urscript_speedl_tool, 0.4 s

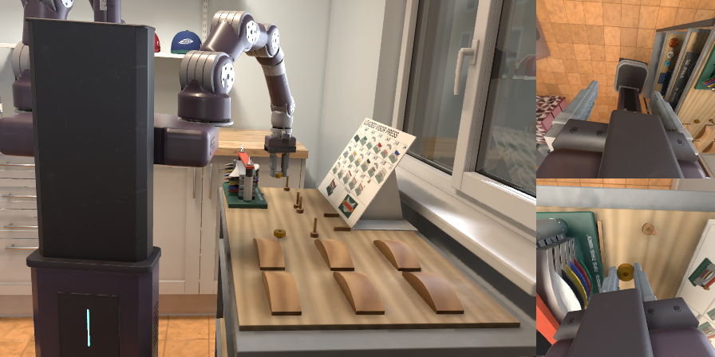R 57 366 1590, 0 100 1, 94 -1 33, 29. L -456 165 1487, 0 100 0, 100 0 -1, 94. Base. Camera 455, 1 24 97, 100 -6 0

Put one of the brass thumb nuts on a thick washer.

speedl(in_tool([-0.075, -0.107, -0.146, 0.02, -0.01, -1.26]), a=5) # right
rq_move(255) # right
speedl(in_tool([-0.001, -0.001, 0.000, 0.00, 0.00, 0.00]), a=5) # left
rq_move(0) # left
set_base([0.000, 0.000, 0.000])
